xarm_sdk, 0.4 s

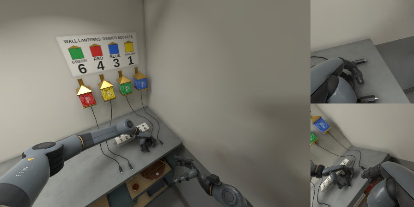R 391 -89 111, 11 93 -34, 94 -21 -26, 96, tips 17 -13 122, 29 106 123, 6 107 125, -18 107 121. L 558 58 10, -39 -20 -90, -66 74 13, 18, tips 17 -22 108, 26 -70 109, 6 -44 75, -13 -40 67. Base. Camera 138 3 678, 80 3 -59, 3 -100 0
right.set_servo_cartesian([391.2, -88.8, 111.3, -142.7, -64.7, 43.0])
right.set_gripper_position(850)
right.move_thumb(16.9, -12.7, 121.9)
right.move_index(29.1, 106.0, 123.5)
right.move_middle(5.6, 107.0, 124.6)
right.move_ring(-18.0, 106.8, 121.1)
left.set_servo_cartesian([558.2, 58.3, 9.6, 171.9, -24.9, -135.0])
left.set_gripper_position(164)
left.move_thumb(17.4, -22.2, 107.8)
left.move_index(26.1, -70.5, 109.2)
left.move_middle(5.6, -43.9, 74.9)
left.move_ring(-13.1, -40.3, 66.5)
base.move(0.0, 0.0, 0.0)

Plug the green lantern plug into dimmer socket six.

right.set_servo_cartesian([391.2, -88.7, 111.3, -142.7, -64.7, 43.0])
left.set_servo_cartesian([554.3, 64.1, 4.2, 172.3, -24.6, -134.7])
left.set_gripper_position(166)
left.move_thumb(17.5, -22.0, 107.8)
left.move_index(25.8, -70.6, 109.3)
left.move_middle(5.6, -43.9, 75.0)
left.move_ring(-13.1, -40.3, 66.6)
